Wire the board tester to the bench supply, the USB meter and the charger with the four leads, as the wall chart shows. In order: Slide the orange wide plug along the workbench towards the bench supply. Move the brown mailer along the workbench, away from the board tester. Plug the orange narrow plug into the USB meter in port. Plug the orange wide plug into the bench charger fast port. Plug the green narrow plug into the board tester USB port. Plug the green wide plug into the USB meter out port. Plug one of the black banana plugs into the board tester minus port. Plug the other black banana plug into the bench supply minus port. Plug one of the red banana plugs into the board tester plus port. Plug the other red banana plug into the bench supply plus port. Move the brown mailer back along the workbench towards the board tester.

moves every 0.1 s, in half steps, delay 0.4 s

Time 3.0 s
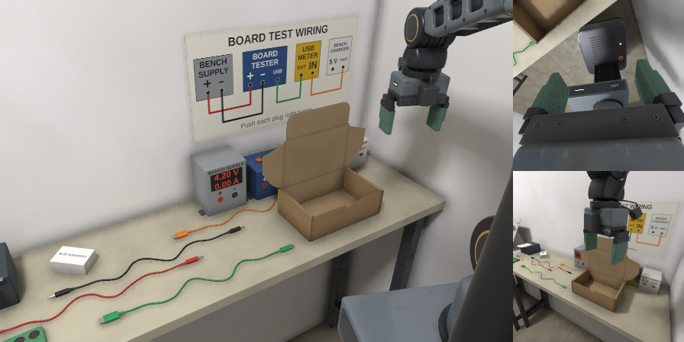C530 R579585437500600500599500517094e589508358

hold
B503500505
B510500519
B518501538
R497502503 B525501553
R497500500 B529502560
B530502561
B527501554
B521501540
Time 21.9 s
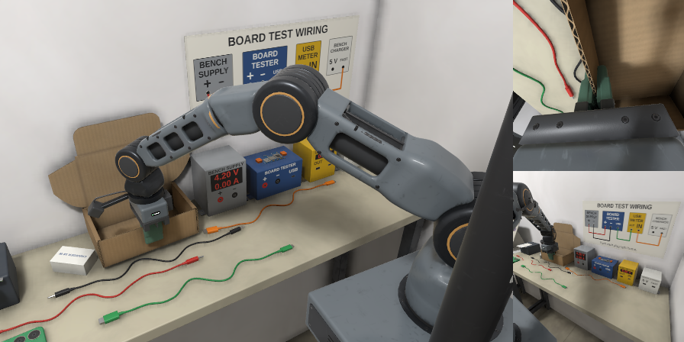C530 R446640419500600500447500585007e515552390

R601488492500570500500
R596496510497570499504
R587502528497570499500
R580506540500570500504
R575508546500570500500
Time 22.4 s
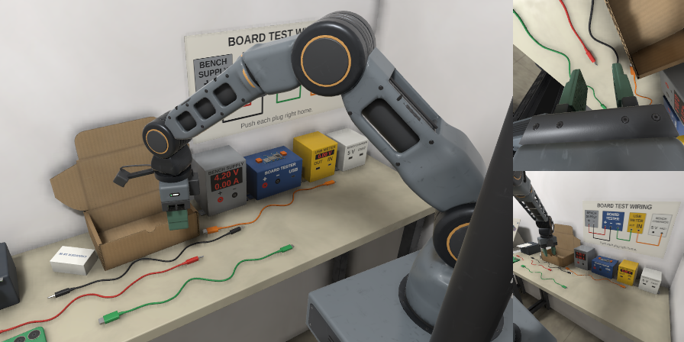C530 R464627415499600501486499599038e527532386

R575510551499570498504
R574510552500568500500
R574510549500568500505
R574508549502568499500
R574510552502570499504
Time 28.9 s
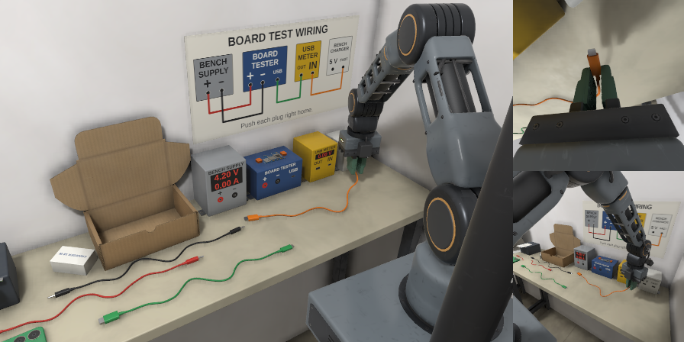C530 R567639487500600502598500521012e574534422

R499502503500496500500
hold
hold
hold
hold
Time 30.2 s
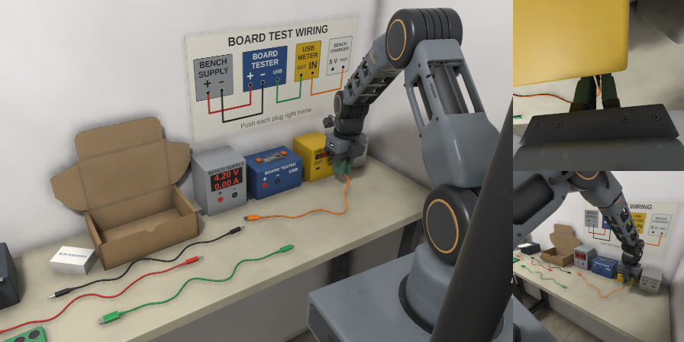C530 R560641488499600502586500551012e570536423

R492500510
R490500514
R489500519
R487500521
R491500516
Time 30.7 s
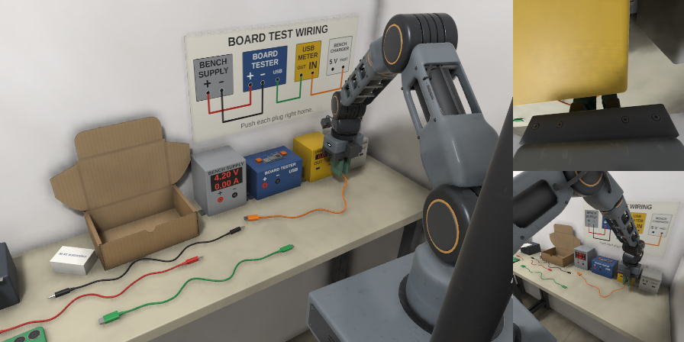C530 R559642490499600501586500550012e570539425

hold
hold
R497500507
R503500498
R502500496
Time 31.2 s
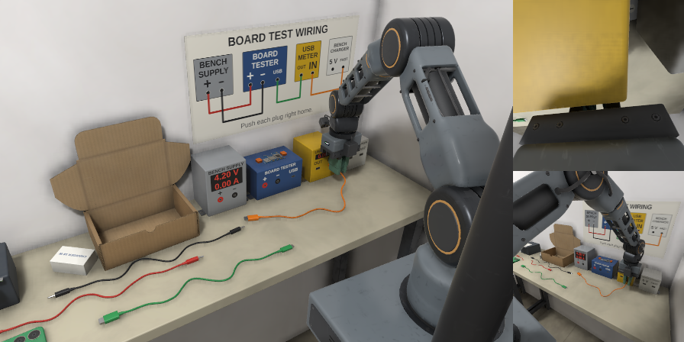C530 R558642492500600500586500550012e569540426

R502498496
hold
hold
R500500500500500500500
hold
hold
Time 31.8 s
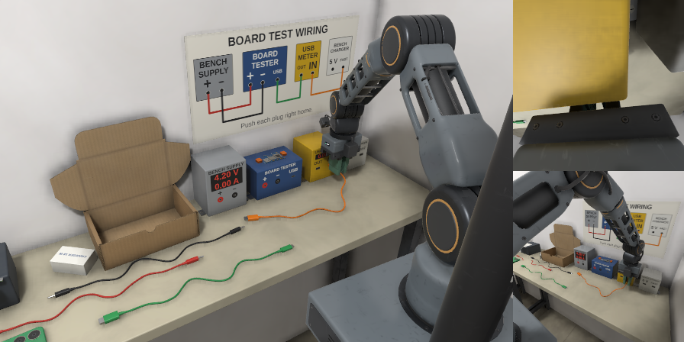C530 R558642492499600502586500550012e569539425

hold
R502500499500500500510
hold
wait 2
R500498500
R497498499
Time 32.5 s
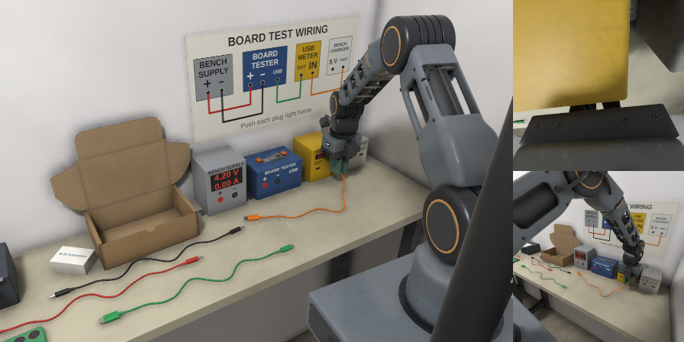C530 R558642492499600502586500551012e569539425

R497492495500498500500
R495470486500494500500
R481458472500484500500
R448468458500468500500
R421486447497456499503
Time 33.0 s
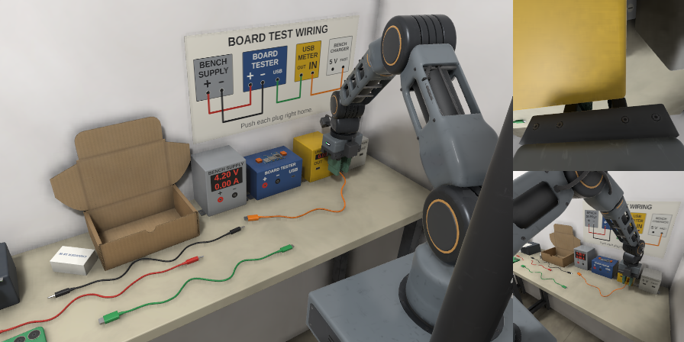C530 R558642491499600502586500550022e569539425

R407494437497450499500
R404498430499448498504
R406500428500450500500
R405500427500450500500
R405500427499450498500
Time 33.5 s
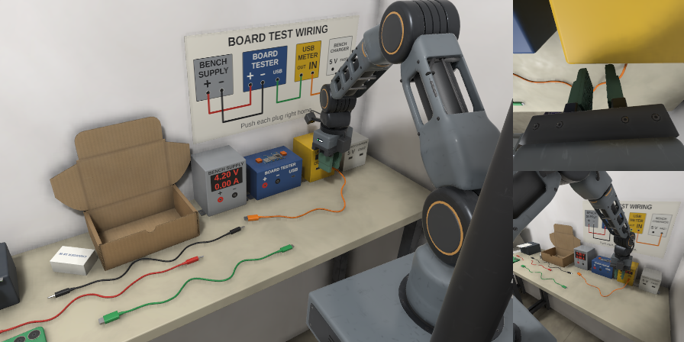C530 R547635483499600501573500569022e565532418

R411504430497452499503
R421512440498454501500
R439520452500462500500
R460522469500474500500
R474524479498480501500
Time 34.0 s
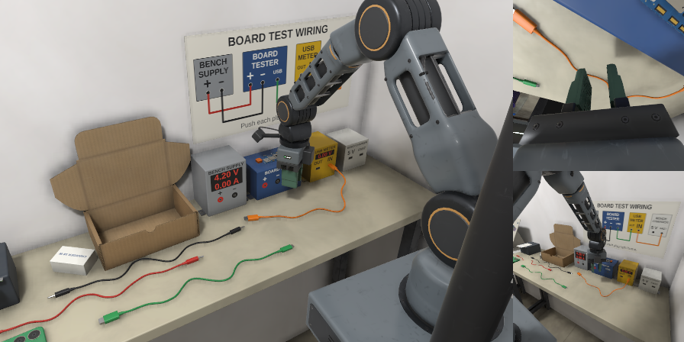C530 R521635463500600501532499595026e553528408

R479528483498480501500
R480532485500478500500
R486532490500478500500
R492526496500480500500
R497514499
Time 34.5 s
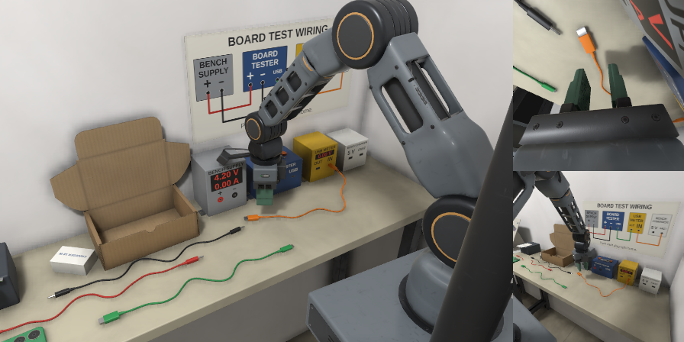C530 R506640451500600500500500600029e545530405

hold
hold
R504512502
R505522504
R504524502
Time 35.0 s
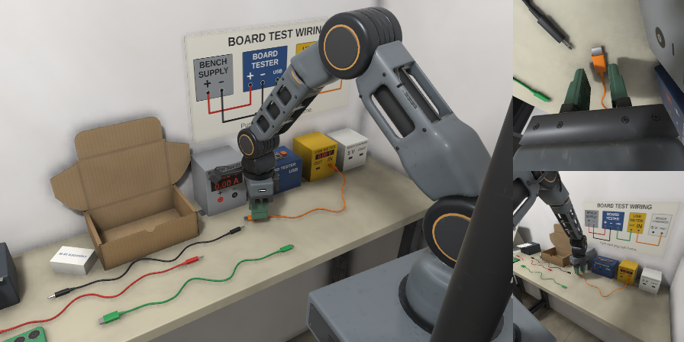C530 R503647449500600500483500598029e541534407

R501520502500500500472
hold
R500504500
hold
hold
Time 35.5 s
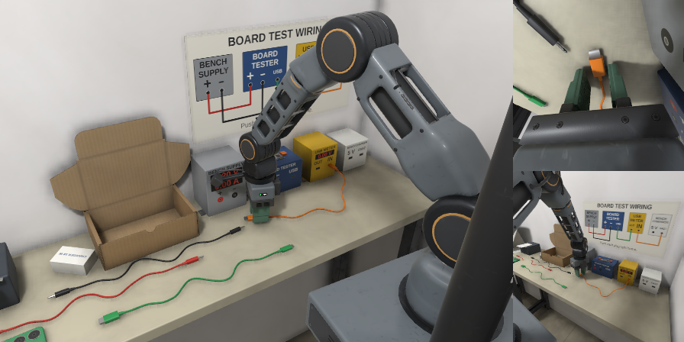C530 R503650449500600500483500599029e540536408

hold
hold
hold
R501498502500502500500
R506476506500506500500
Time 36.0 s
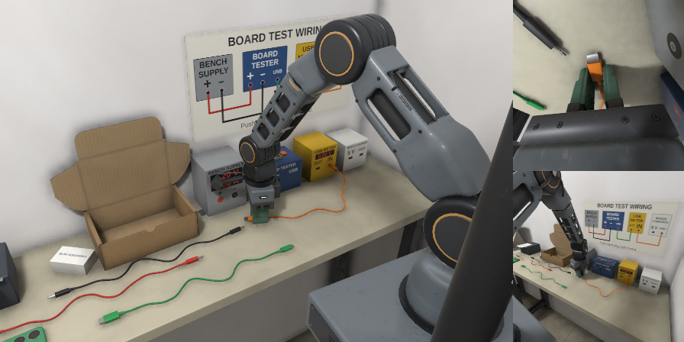C530 R503652449500600500483500599016e539537409

R514448510500512500500
R528422517500522500500
R545412527500532500500
R568430543500538500500
R585456558500540500500
R594480564499538498500
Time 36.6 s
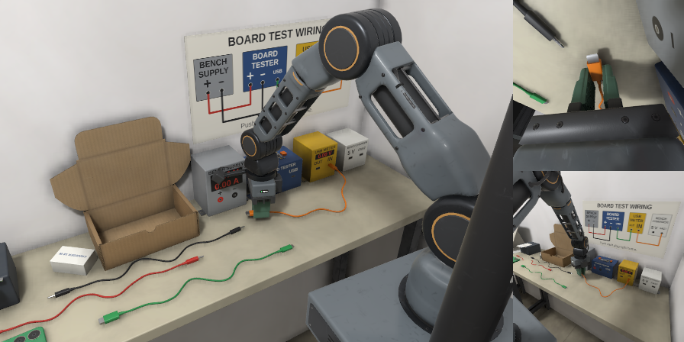C530 R505646450500600500488500599015e542534407

R600494565499536498500
R600500565500534500500
R601502567502534499500
R601500567502536499500
R602500566500536500500
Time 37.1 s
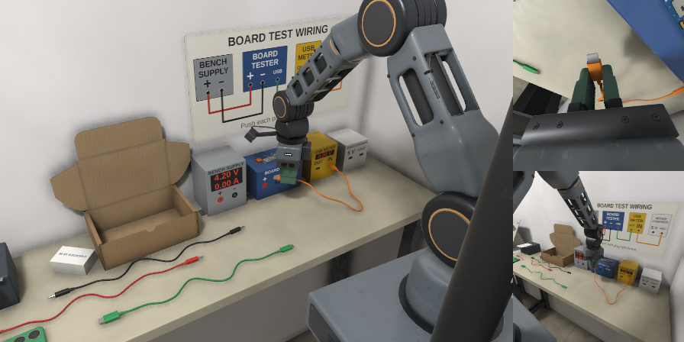C530 R524630463500600500522500598015e556525407

R602502566500534500500
R602502569501534497500
R599504568501536497500
R597510565502536499500
R587528557502536499500
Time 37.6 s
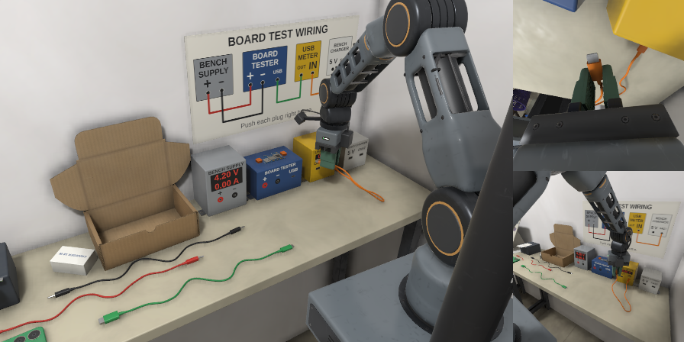C530 R552630481499600500553501585015e568529416

R570546547500534500500
R546546532500526500500
R528536520502516499500
R512520507502508499500
hold
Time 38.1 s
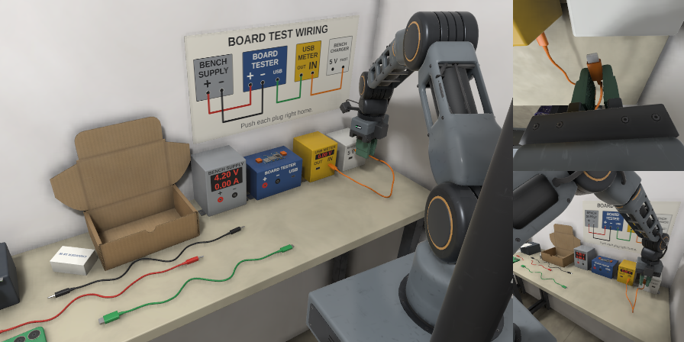C530 R579633498500600500578500562015e579539426

hold
hold
hold
hold
R498500501
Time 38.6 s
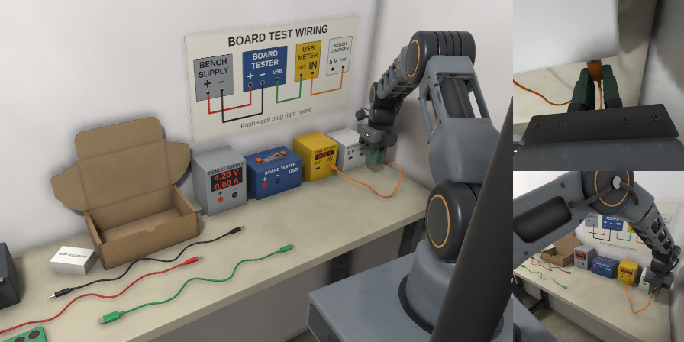C530 R586641503500600500586500550015e583547431

hold
R498500501
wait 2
R494504509
R490508517
R490506517
R493502512
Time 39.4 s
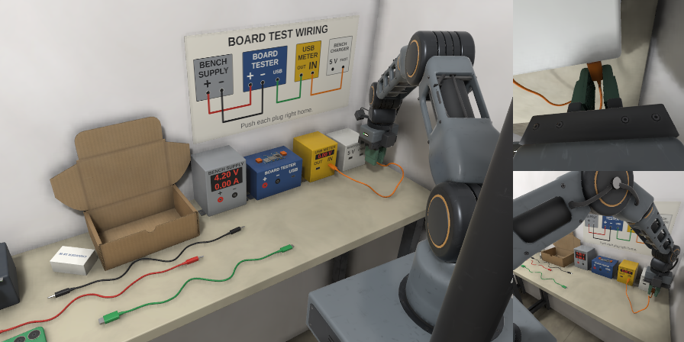C530 R586641503500600500586500550015e583547431

R493500512
R490500514
R490500517
R487500521503498501500
R488500518
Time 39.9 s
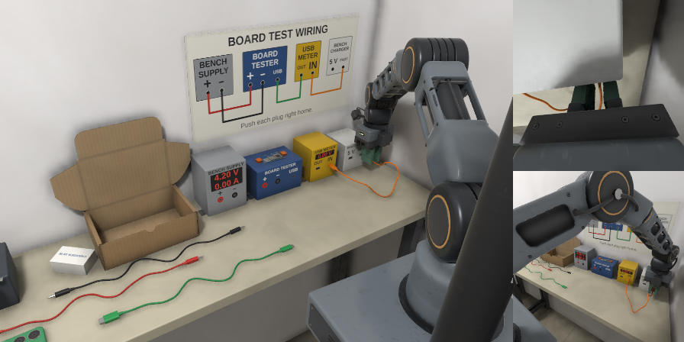C530 R584642506500600499586500550015e582550433

hold
hold
R495500503
R501500497
R499500496
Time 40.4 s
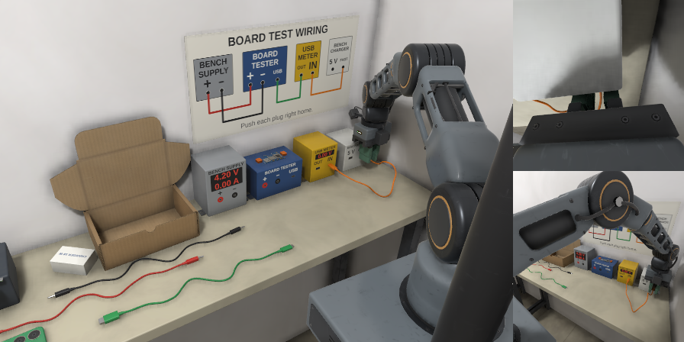C530 R583642508500600499586500551015e581553434

R499500496
R499498496
hold
R499500498500500500500
hold
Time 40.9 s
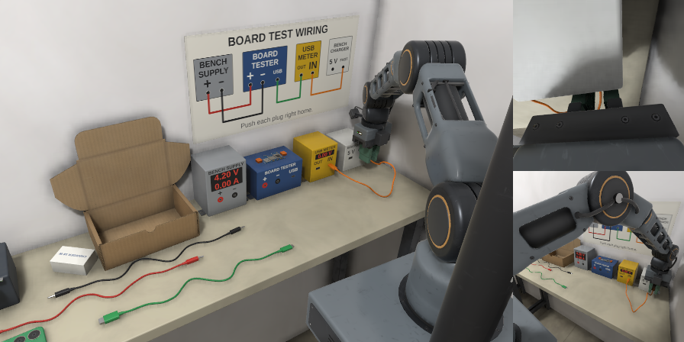C530 R583642508500600501586499551015e581552434

hold
hold
R500500500500500500500
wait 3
R500500500500500500510
hold
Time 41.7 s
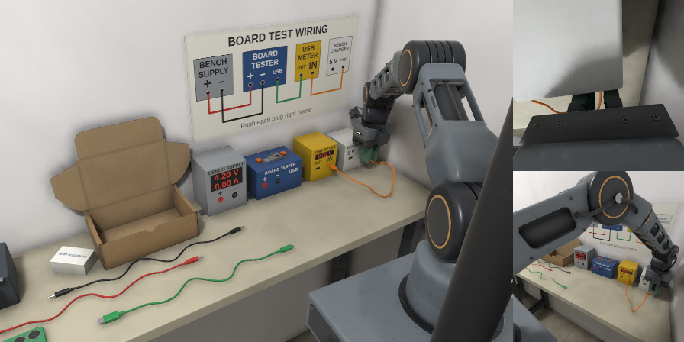C530 R583642508500600501586499550015e581552434

hold
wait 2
R501482494498500501500
R502454489
R498446482500504500500
R487458477500510500500
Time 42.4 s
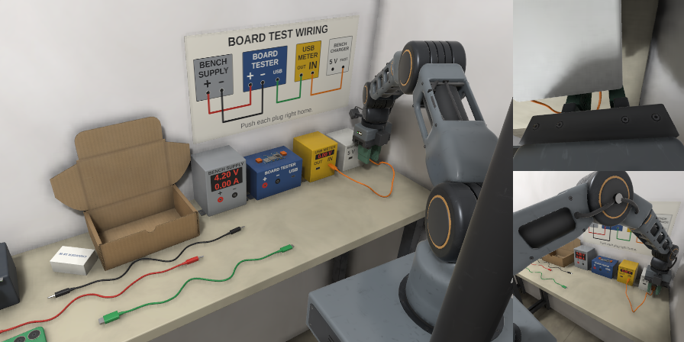C530 R583642508500600501586499550025e581552434

R477474477500514500500
R476484475500516500500
R468492464498520501500
R453496445498528501500
R440498425500534500500
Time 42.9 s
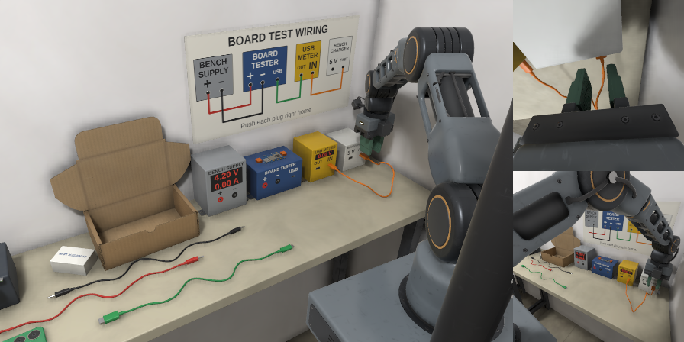C530 R582633505500600500588500547025e581544429

R431498412500538500500
R429498406498542501500
R430500407498542501500
R429500406500542500500
R429500406500542500500
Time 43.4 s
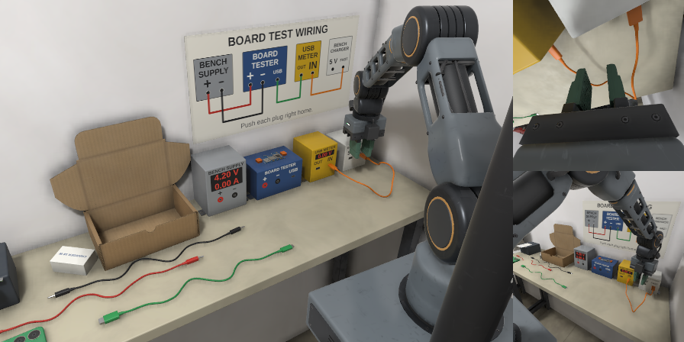C530 R571631492500600501597500526025e576534421

R428500404498544501500
R429500406498542501500
R428500408498542501500
R427500407498542501500
R428500404498542501500
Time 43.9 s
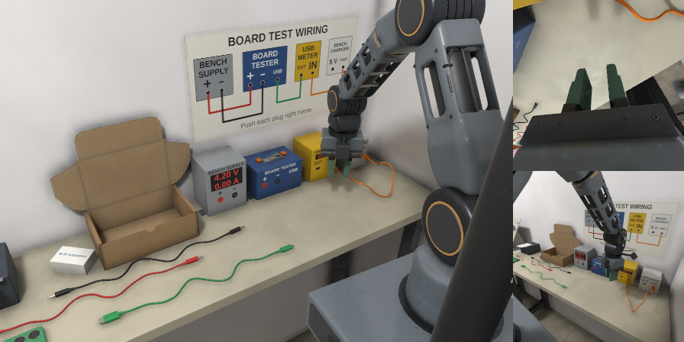C530 R551630466500600501599500486025e567522407

R428502404498542501500
R435512414498540501500
R446526430498536501500
R460530452499530503500
R475528471499522503500
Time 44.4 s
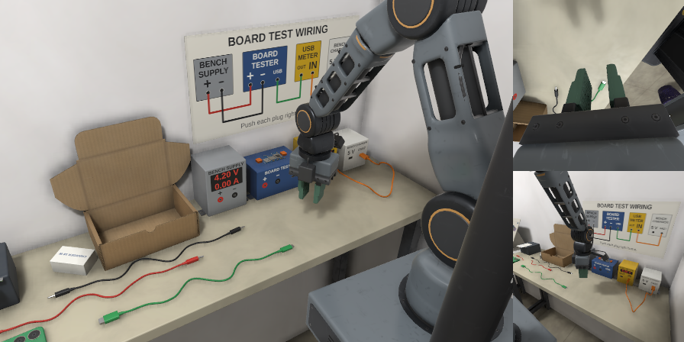C530 R531631440501600500585500448025e561516393

R484534480500518500500
R484542480500520500500
R484542484498520501500
R492536491498520501500
R497526495500514500500
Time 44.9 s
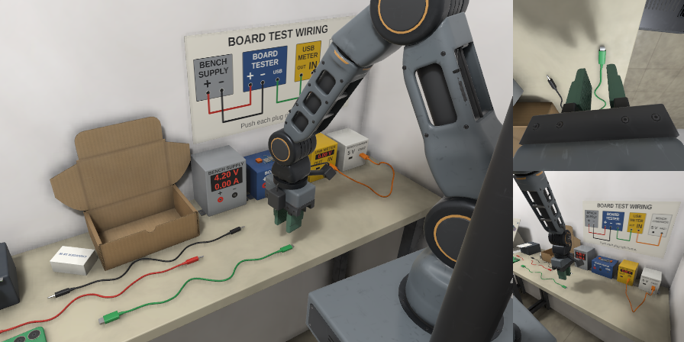C530 R518636423500600500565500424025e553517389

R498510497500506500500
hold
hold
R501502502
R501512504
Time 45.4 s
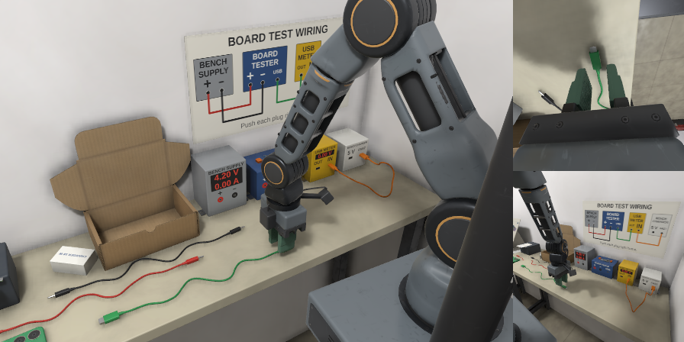C530 R515647419500600500550500414025e546522393

R499522506500502500500
R499524503
R500520500500500500475
hold
R500502500
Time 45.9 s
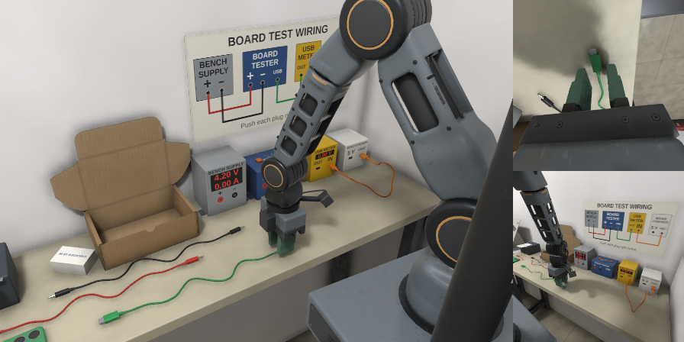C530 R515648420500600500550500413025e545523394

hold
hold
hold
R501500502
R504486509500492500500
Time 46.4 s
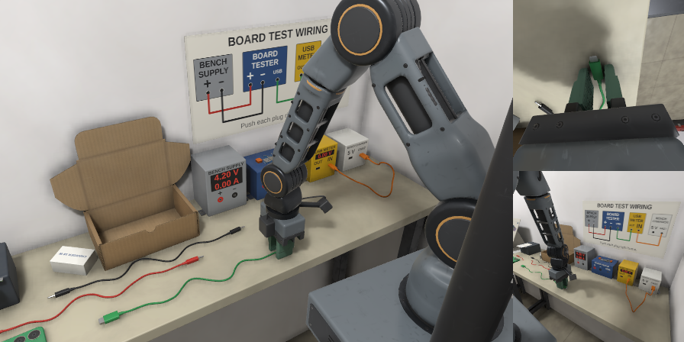C530 R515652420500600500549500413015e542525396

R506472520500480500500
R512470540500462500500
R518478558500446500500
R521482570500440500500
R524486575502436499500
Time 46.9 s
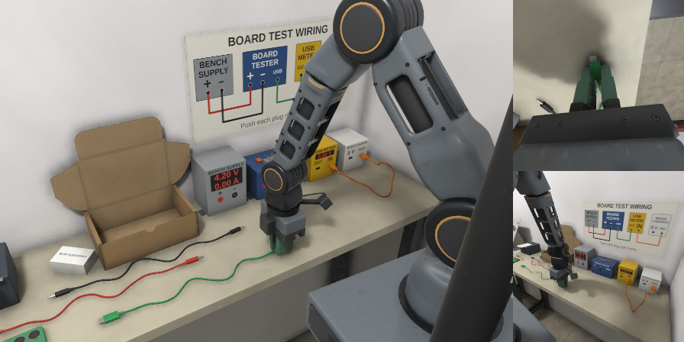C530 R516650421500600500553500415012e543525396

R527488579502434499500
R527490579500434500500
R525490580500436500500
R525490580502436499500
R527490579502434499500
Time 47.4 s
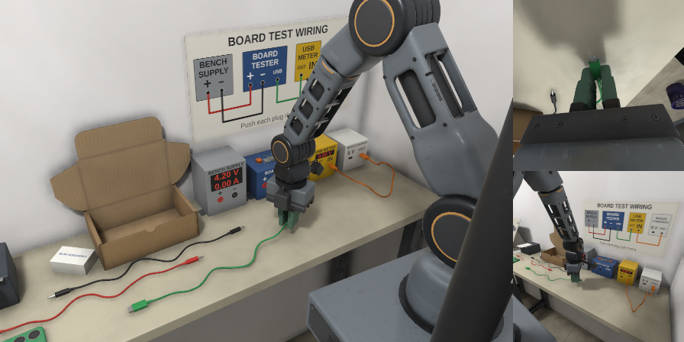C530 R520644436500600500586500448012e550524400

R525492577502436499500
R523494569500440500500
R518496558500446500500
R512498543503460501500
R508500526502474499500
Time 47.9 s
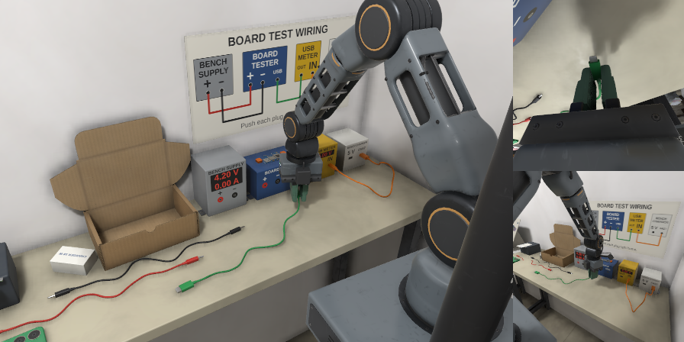C530 R528641460500600500599500514012e554528409

R505500514500488500500
hold
hold
hold
hold
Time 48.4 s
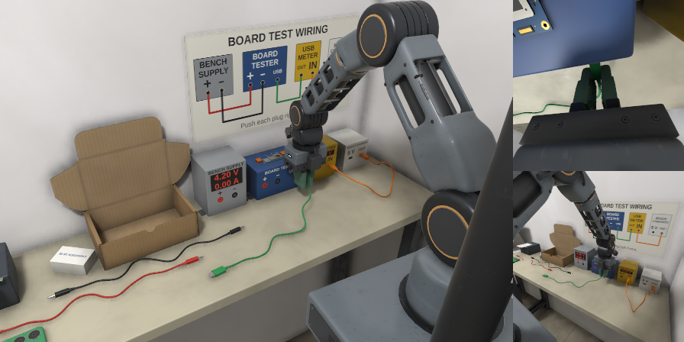C530 R532641472500600500586500550012e557533416

R496504508
R491508516
R491508516
R493502512
R493500512
R492500513
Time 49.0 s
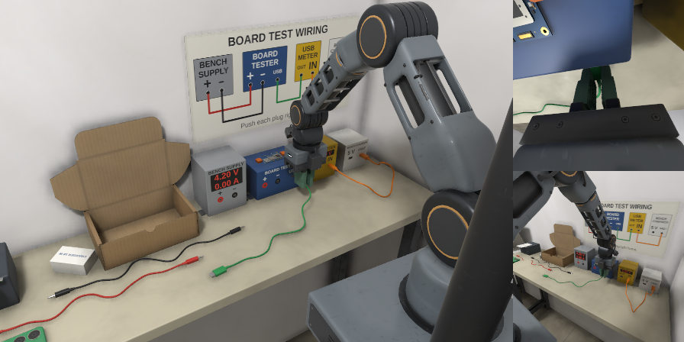C530 R532641473500600500586500550012e557533417

R491500516
R489500519503498501500
hold
hold
hold
